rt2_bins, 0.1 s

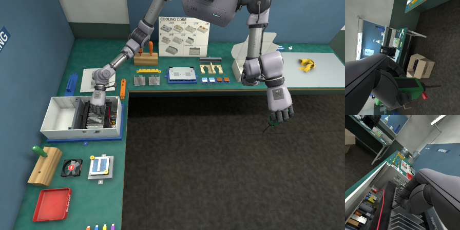R 623 -363 117, 33 8 -94, 85 40 33, 0, tips 7 48 120, 20 46 123, 5 54 128, -11 50 122, -29 51 110. L 452 469 460, -15 55 -82, -97 -25 0, 35, tips 15 -22 124, 23 -72 126, 5 -72 125, -13 -72 121, -32 -68 109. Base. Camera 1031 199 1067, -52 -16 -84, -41 91 8

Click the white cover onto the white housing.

0 128 127 125 128 128 128 254 129 129 128 128 128 128 128 127 128 128 128 128 128 128 128 128 128 128 128 128 128 201 128 128 128 128 128 128 128 128 128 128 128 128 128 128 128 128 128 128
